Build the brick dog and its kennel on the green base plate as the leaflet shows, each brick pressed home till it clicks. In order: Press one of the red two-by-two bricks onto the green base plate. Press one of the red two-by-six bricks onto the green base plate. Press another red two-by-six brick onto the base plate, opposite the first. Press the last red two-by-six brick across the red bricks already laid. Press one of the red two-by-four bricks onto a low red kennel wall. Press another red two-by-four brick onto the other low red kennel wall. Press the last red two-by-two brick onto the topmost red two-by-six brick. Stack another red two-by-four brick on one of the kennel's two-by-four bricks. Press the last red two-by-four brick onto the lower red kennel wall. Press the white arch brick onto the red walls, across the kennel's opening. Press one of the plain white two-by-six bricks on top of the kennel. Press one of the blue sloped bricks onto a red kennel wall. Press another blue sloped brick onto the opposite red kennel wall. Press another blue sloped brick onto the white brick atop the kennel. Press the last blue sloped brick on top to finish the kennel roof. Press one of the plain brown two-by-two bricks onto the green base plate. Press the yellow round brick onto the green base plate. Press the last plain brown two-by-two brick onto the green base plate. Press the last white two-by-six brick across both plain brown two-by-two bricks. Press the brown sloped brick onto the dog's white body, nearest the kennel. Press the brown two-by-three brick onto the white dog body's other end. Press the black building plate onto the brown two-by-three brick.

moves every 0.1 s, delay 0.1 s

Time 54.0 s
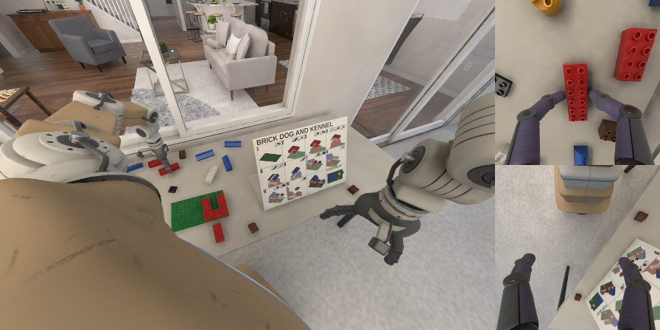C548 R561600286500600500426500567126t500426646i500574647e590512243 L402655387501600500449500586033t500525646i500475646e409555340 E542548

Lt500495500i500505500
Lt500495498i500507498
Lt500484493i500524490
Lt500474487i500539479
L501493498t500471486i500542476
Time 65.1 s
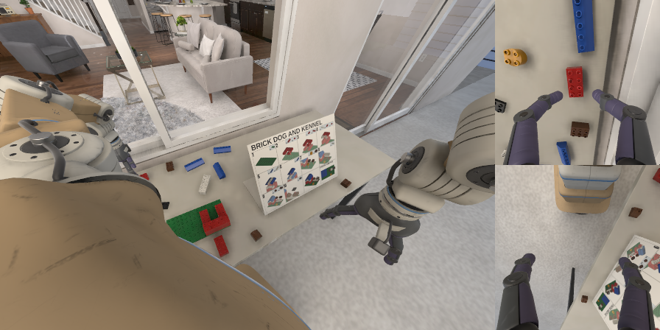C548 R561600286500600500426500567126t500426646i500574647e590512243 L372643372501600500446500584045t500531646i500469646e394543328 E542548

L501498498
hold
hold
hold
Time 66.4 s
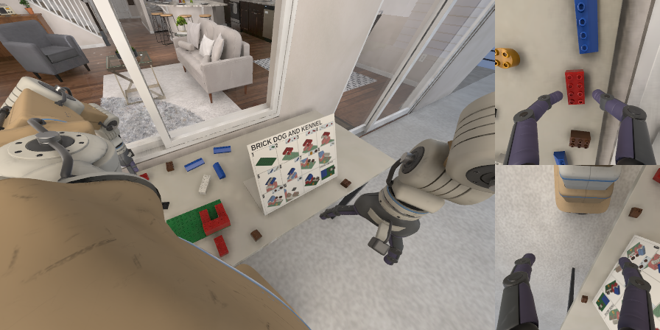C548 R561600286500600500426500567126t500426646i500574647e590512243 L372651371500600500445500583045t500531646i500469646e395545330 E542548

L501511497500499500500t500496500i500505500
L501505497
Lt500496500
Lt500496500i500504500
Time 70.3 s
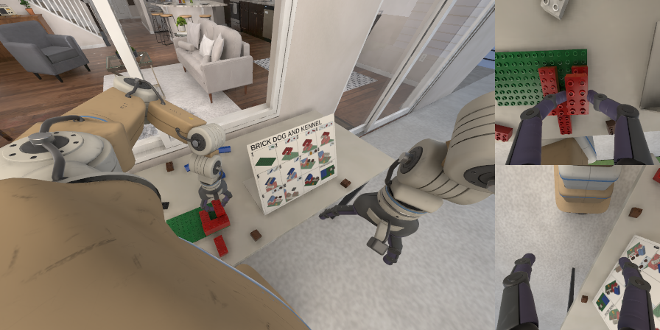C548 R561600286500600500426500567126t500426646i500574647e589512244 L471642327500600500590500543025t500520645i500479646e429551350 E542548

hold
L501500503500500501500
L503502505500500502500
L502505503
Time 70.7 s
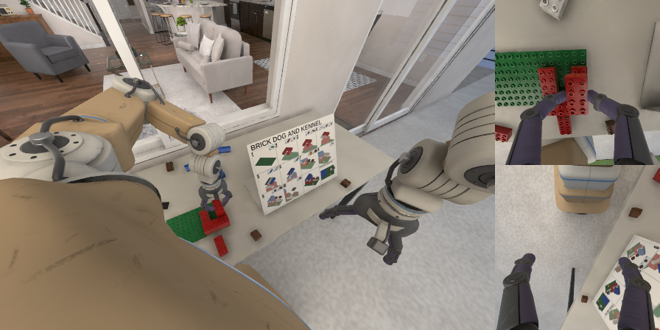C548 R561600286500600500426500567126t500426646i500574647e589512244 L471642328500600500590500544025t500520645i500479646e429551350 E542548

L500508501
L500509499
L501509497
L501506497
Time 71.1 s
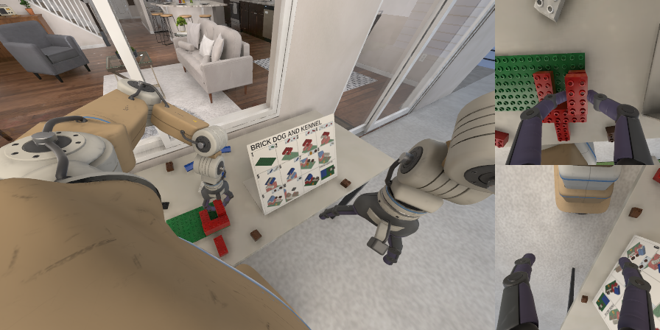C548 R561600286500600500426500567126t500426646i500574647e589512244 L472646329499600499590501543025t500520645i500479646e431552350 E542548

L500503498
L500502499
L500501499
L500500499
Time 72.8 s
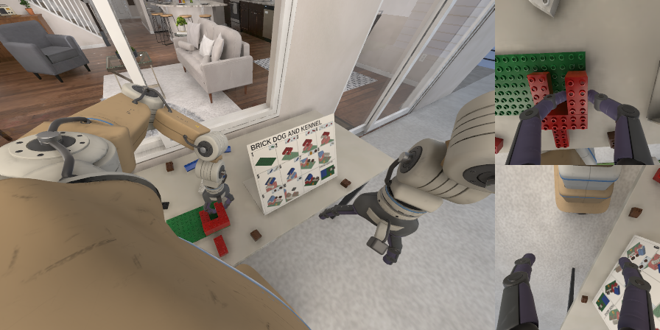C548 R561600286500600499426500567126t500426646i500574647e589512244 L472649329499600500590501544028t500522645i500477646e431555350 E542548

L499479499t500507500i500494500
L492475505i500494500
L483477512
L476491517t500502501
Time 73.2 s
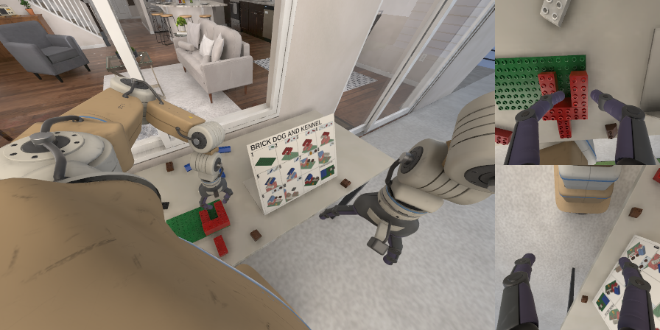C548 R561600286500600500426500567126t500426646i500574647e589512244 L470642330499600500590501543040t500528645i500472646e428551350 E542548

L473505519500501501500
L477512516
L485513511
L492508505
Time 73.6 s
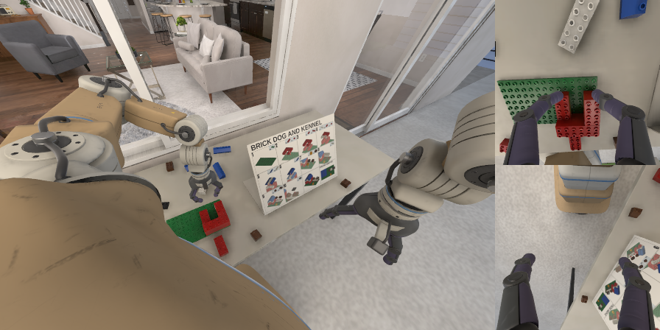C548 R561600286500600500426500567126t500426646i500574647e589512244 L460644338498600499590502543044t500530646i500470646e416548345 E542548

hold
hold
hold
hold
B502498507
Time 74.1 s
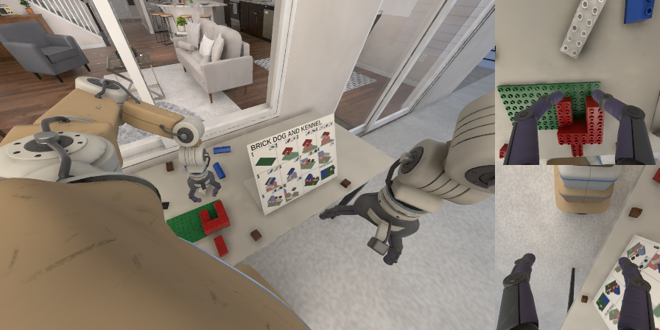C548 R561600286500600500426500567126t500426646i500574647e589512244 L458646339498600500590502543044t500530646i500470646e414548344 E542548

B506494518
B511489530
B516485542
B519482553
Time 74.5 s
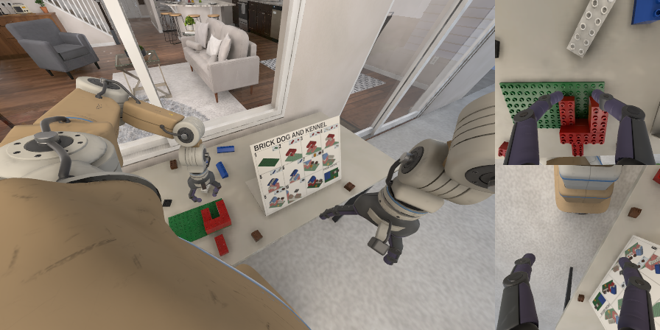C548 R561600286500600500426500567126t500426646i500574647e590512244 L459646339498600500590501543044t500530646i500470646e415549345 E542548

B522479562
B525477567
B527476572
B528475575
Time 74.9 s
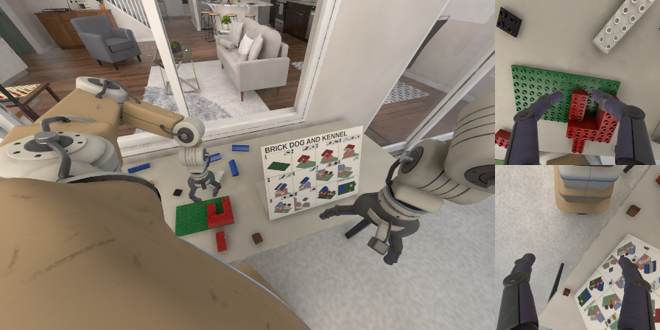C548 R561600286500600499426500567126t500426646i500574647e589512244 L458645339498600500590501543044t500530646i500470646e414549345 E542548

B528475575
B527476573
B525477568
B523479563
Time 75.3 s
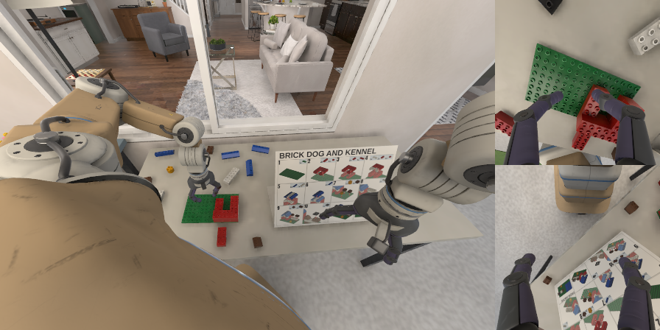C548 R561600286500600499426500567126t500426646i500574647e589512244 L458645339498600500590502543044t500530646i500470646e413548344 E542548

B519482553
B515485543
B512489533
B507493520
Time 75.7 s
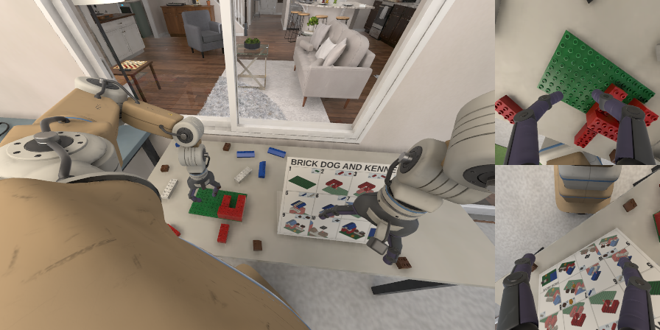C548 R561600286500600499426500567126t500426646i500574647e589512244 L458646339498600500590502543044t500530646i500470646e413548344 E542548

hold
hold
hold
hold
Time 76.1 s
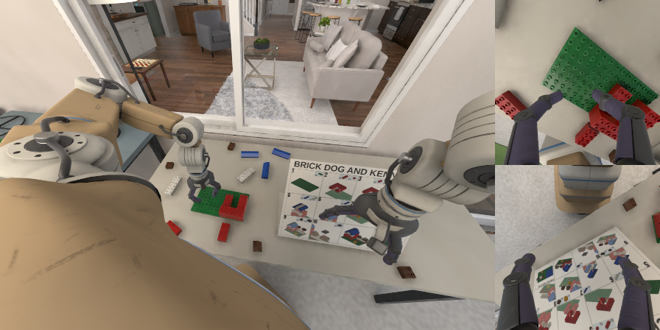C548 R561600286500600500426500567126t500426646i500574647e589512244 L458645339498600500590501543044t500530646i500470646e413548344 E542548

L500498500500499500500
L493498505500494500500
L485497511500488500500
L477497517500482500500
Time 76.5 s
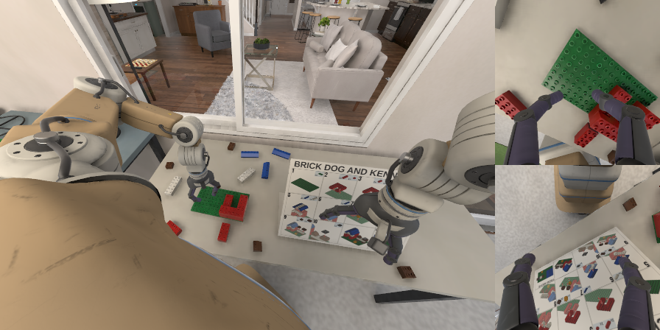C548 R561600286500600500426500567126t500426646i500574647e589512244 L457645340498600500589502546044t500530646i500470646e412548344 E542548

L470496520501477500500
L460496515501472500500
L453496507501470500500
L449496498501469500500
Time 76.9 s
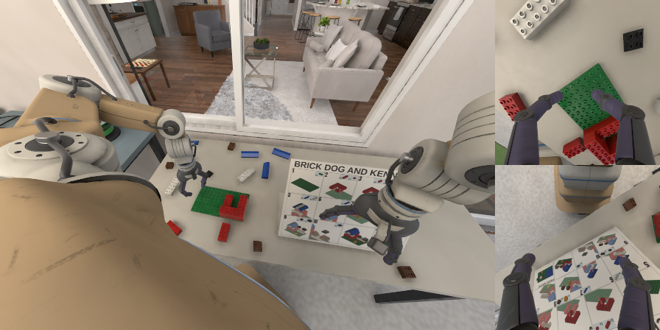C548 R561600286500600500426500567126t500426646i500574647e589512243 L444645348499600499568501573044t500530646i500470646e402544337 E542548

L449497491500468499500
L449497487500467499500
L450497485501468500500e476488465
L450497484501469500500e479490464
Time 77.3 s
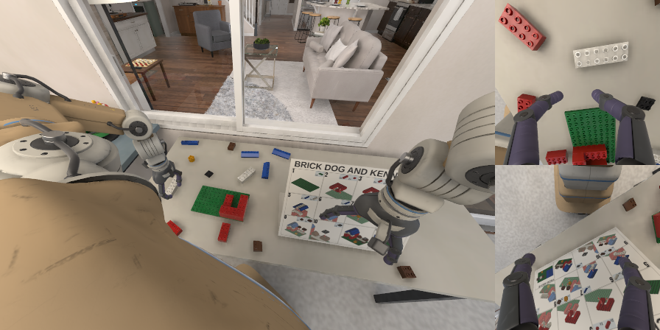C548 R561600286500600500426500567126t500426646i500574647e590512244 L422644346500600499526501597044t500530646i500470646e388538322 E542548

L453497483500470500500e484491468
L457497484500472500500e488492472
L462498487500476500500e491495477
L471498490501482500500
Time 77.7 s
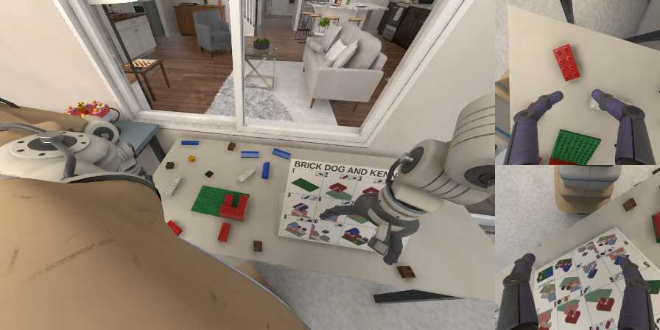C548 R561600286500600500426500567126t500426646i500574647e590512244 L401643339500600500480500598044t500530646i500470646e380534307 E542548

L478498492501485501500
L488498495500492501500
hold
hold
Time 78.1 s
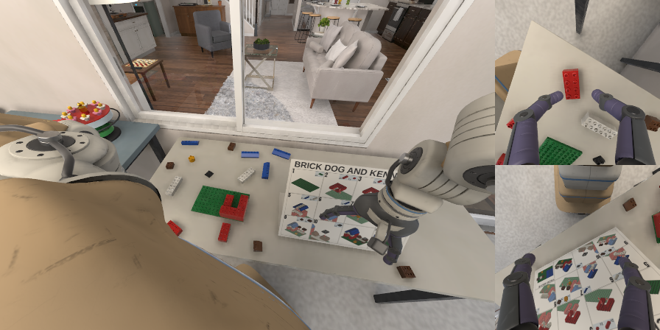C548 R561601286500600500426500567126t500426646i500574647e590512244 L391643337500600500459500591044t500530646i500470646e379532301 E542548

hold
L504506496500499500500t500501500i500499501
L507514493
L506520494500499500500i500499500
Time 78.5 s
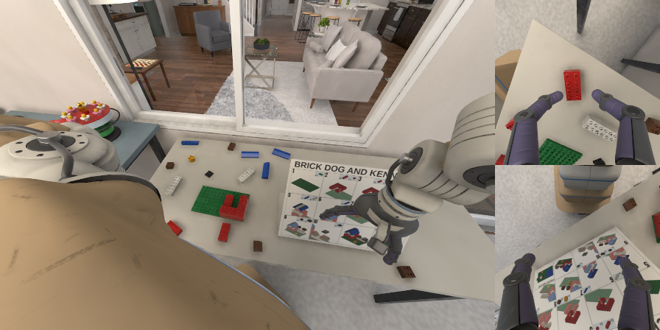C548 R561601286500600500426500567126t500426646i500574647e590512244 L392645336500600500459500591044t500530646i500470646e379533302 E542548

L504522496500499499500
L502518498
L500512498t500495500i500505500e502510506
L500506499
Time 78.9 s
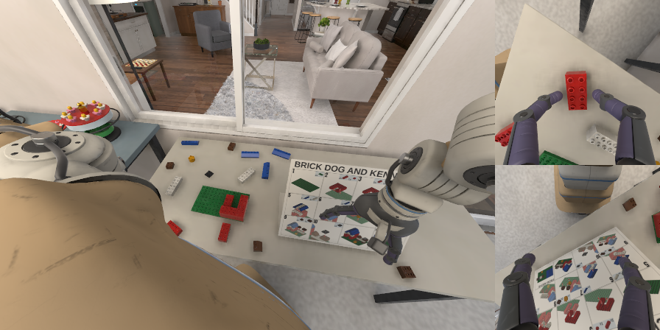C548 R561601286500600500426500567126t500426646i500574647e590512244 L394654334501600499458501591046t500531646i500469646e380537307 E542548

Lt500495500
Lt500495500i500505500
Lt500495500i500505500
Lt500495500i500505500
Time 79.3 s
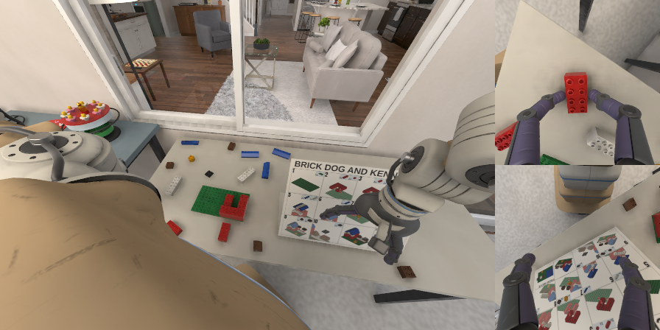C548 R561600286500600500426500567126t500426646i500574647e590512244 L394656335501600500458500591035t500525646i500474646e380539307 E542548

Lt500495500i500505500
Lt500494498i500508498
Lt500483493i500525490
Lt500473486i500539478
L500497498t500471485i500543475
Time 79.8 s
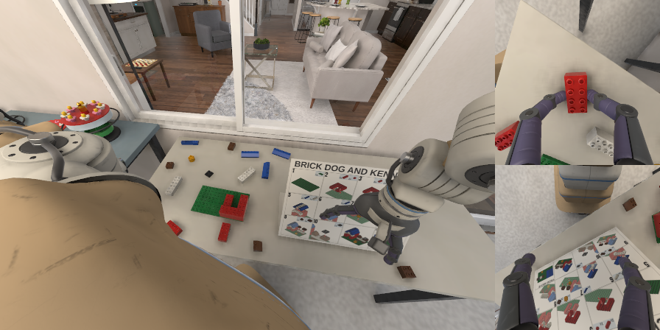C548 R561600286500600500426500567126t500426646i500574647e590512244 L394656335501600500458500591028t500521646i500477647e380539307 E542548

L501489499t500471485i500543475
L503481499500499500500
L513480499500496500500
L527481500500492500500
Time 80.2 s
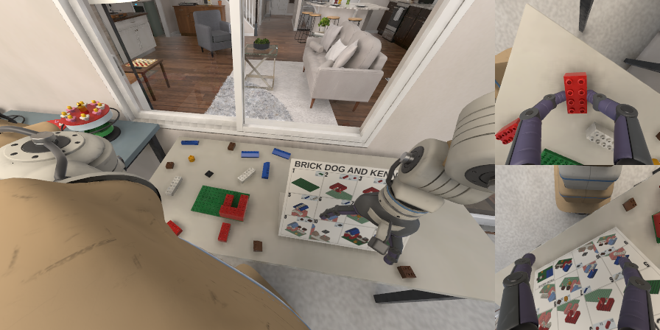C548 R561600286500600499426500567126t500426646i500574647e590512244 L394652334501600500457500590025t500519645i500478646e380536305 E542548

L541485500500489500500
L551488501500486500500
L555492501500484500500
L556493501500483500500
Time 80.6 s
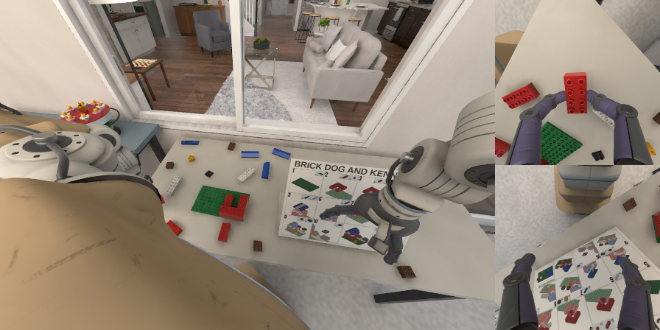C548 R561600286500600499426500567126t500426646i500574647e590512244 L411645335500600500443500582025t500519645i500478646e381536309 E542548

L559493501500482500500
L558494501499483500500
L559494501499482499500
L558493500500482499500
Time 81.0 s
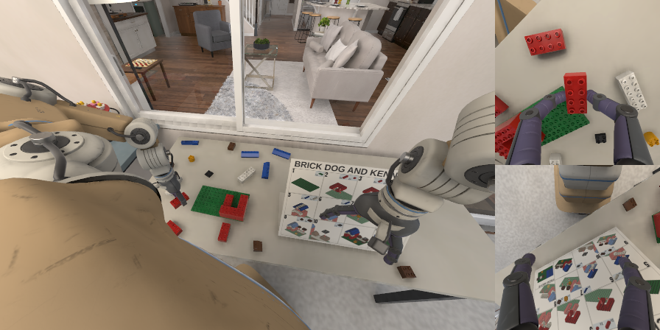C548 R561600286500600500426500567126t500426646i500574647e589512244 L436643336500600500424500565025t500519645i500478646e393542328 E542548

L557493500500483500500e554507541
L555494500500483500500
L550495501500485500500
L545495500500487499500
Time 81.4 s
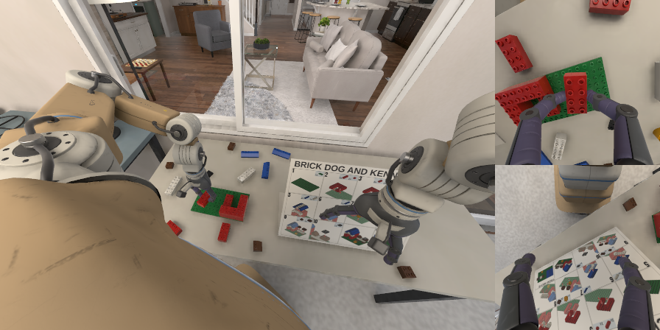C548 R561600286500600500426500567126t500426646i500574647e589512244 L458641336500600500411500546025t500519645i500478646e415545345 E542548

L538496500500488499500
L531498499500490499500
L520502499500493500500
L512504499500495500500
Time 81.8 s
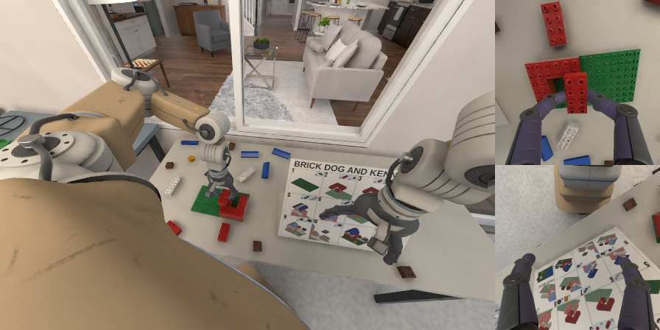C548 R561600286500600500426500567126t500426646i500574647e589512244 L476640337500600500404500528025t500519645i500478646e432546351 E542548

L505502499
hold
hold
hold
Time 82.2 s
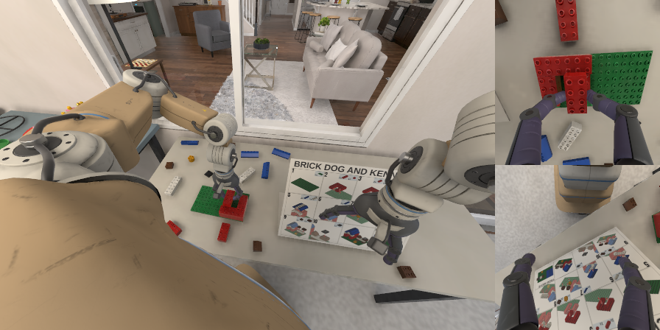C548 R561600286500600500426500567126t500426646i500574647e589512244 L481642337500600500403500523025t500519645i500478646e436548352 E542548

hold
hold
L499499499
hold
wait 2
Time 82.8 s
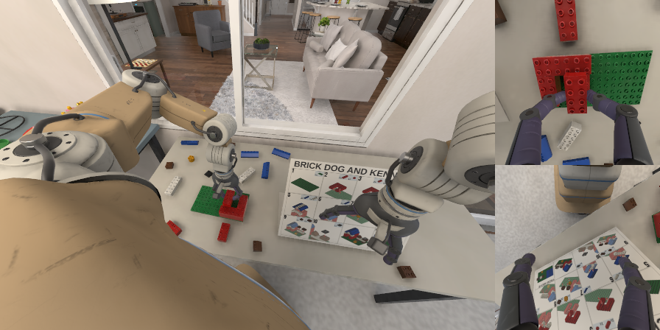C548 R561600286500600500426500567126t500426646i500574647e589512244 L480642337500600500403500523025t500519645i500478646e436548352 E542548

L498499502
L495501505500500499500
L494501506
L495501505500499499500
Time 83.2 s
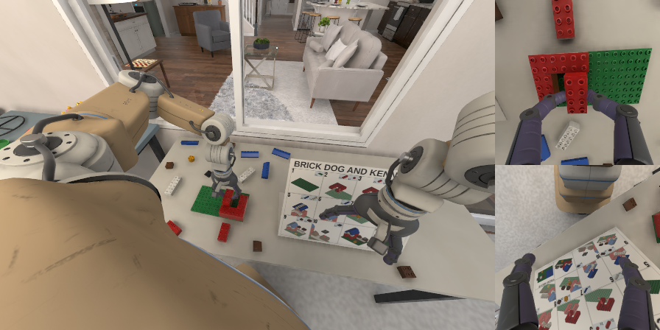C548 R561600286500600500426500567126t500426646i500574647e589512244 L479642339501600500403501523025t500519645i500478646e434548352 E542548

L498504501
L499508499
L500509498
L500508497
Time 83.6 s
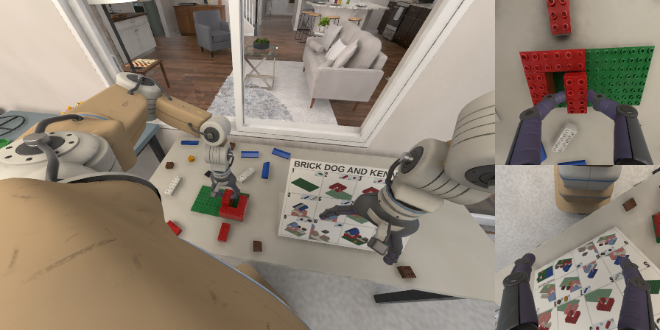C548 R561600286500600500426500567126t500426646i500574647e589512244 L478645340502600500402502522025t500519645i500478646e432549351 E542548

L500506498
L500503499
L500502498
L500501498
